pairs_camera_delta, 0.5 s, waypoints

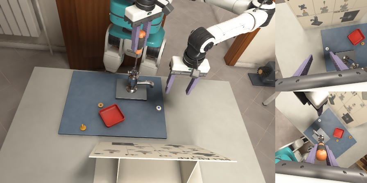R 4 -176 773, -12 59 79, -77 45 -46, 32. L 164 -4 821, -12 59 79, -99 -7 -10, 76. Base. Camera 811, 12 -59 -79

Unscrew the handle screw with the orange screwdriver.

R: position x=-1 y=-2 z=-2 rotation rx=-8.0 ry=+38.6 rz=+51.7 grip=-32 | L: position x=+0 y=+0 z=+0
